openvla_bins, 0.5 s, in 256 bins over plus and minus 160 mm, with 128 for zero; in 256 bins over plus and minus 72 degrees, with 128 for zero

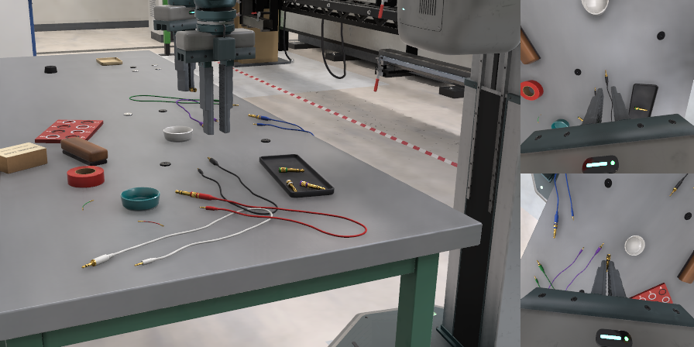R -158 -188 1488, 0 95 30, -62 24 -75, 5. L -77 -84 1238, -1 95 31, 89 -13 44, 19. Base. Camera 387, 1 -95 -32

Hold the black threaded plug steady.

130 129 123 129 128 128 0 130 130 123 128 128 128 39 128 126 127
